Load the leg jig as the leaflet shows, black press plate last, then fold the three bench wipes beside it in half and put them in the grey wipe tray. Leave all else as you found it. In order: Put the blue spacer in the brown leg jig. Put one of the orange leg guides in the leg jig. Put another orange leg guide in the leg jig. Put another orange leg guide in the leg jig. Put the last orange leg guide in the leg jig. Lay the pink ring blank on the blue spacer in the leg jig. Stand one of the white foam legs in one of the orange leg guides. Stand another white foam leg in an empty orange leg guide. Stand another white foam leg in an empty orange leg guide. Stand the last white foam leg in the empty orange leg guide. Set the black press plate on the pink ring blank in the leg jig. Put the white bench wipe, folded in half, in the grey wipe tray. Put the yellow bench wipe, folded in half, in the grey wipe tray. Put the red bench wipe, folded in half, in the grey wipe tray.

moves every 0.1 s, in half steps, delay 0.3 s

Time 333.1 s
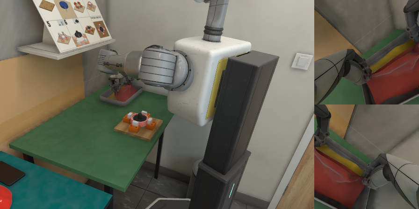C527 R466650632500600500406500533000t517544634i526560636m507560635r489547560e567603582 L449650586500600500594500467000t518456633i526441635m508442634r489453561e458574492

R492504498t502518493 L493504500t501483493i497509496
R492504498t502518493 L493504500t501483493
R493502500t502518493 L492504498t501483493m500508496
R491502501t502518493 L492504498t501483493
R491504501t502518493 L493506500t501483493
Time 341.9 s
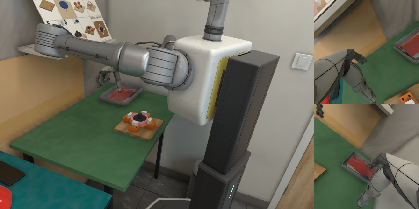C527 R501615585500600500406500533104t509490633i526611635m507613635r489543571e604604582 L453615516500600500594500467104t509510633i525388635m507387635r489457571e419545443

hold
hold
hold
hold
hold
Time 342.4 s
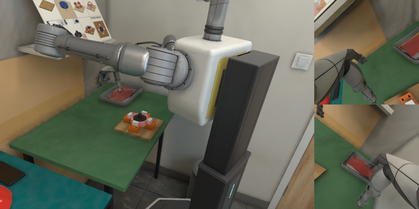C527 R501615585500600500406500533104t509490633i526611635m507613635r489543571e604604582 L453615516500600500594500467104t509510633i525388635m507387635r489457571e419545443

hold
hold
hold
hold
hold
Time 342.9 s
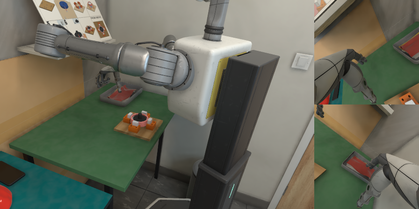C527 R501615585500600500406500533104t509490633i526611635m507613635r489543571e604604582 L453615516500600500594500467104t509510633i525388635m507387635r489457571e419545443

done
